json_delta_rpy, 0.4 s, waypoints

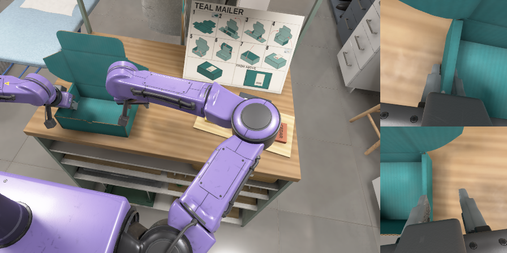R 494 -41 115, 40 5 -92, 22 -97 4, 48. L 498 226 25, 45 2 -89, 6 -100 0, 13. Camera 13 -270 749, 56 6 -83, 18 -98 6

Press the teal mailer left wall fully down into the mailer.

{"right": {"position": {"x": 80.3, "y": -128.7, "z": 3.3}, "rotation": {"roll": -4.8, "pitch": 11.3, "yaw": 29.9}, "grip": 0.67}, "left": {"position": {"x": 37.5, "y": -63.7, "z": -0.2}, "rotation": {"roll": 0.1, "pitch": 0.0, "yaw": -0.6}, "grip": 0.09}}
